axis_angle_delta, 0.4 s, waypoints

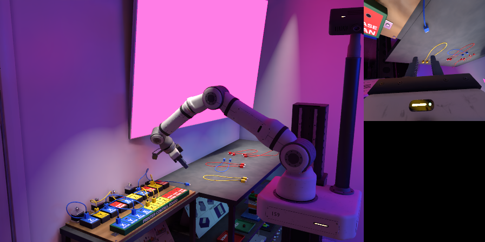R -90 -586 134, -57 33 -75, -67 -72 19, 31. Base. Camera 1327 251 654, -84 -51 -18, -52 86 0

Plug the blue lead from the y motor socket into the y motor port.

position: -1.8 -2.7 -8.8; rotation: 0.58 -0.20 0.79 17.8
base: 0.0 0.0 0.0
